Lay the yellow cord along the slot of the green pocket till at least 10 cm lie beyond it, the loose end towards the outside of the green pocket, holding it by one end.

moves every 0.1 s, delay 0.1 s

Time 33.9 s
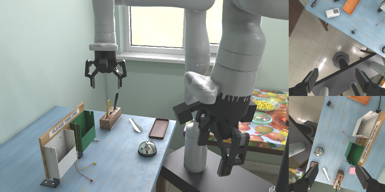C523 R466587474497600496400497496085e546510484 L534580358489599506476492597085e619518359

hold
R500501500500501500500
R500502499499502501500
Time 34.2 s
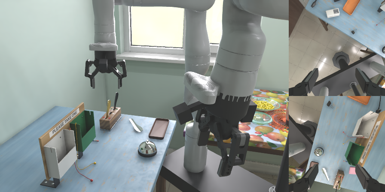C523 R466587474497600496400497496085e546510484 L534580358490599506476492597085e619518359

R500504498499505502500
R500507498498508502500
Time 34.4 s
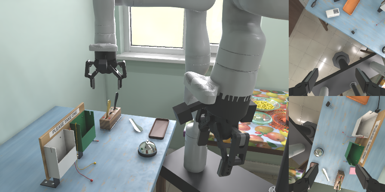C523 R466587474496600496400496498085e547510485 L534580358490599506476492597085e619518359

R500510496497511503500
R500513495497514505500
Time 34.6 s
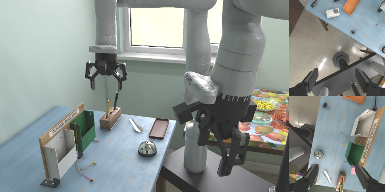C523 R466589473494600495400494506085e548509485 L534580358490599506476492597085e619518359

R500514494496515506500
R500515494496517506500
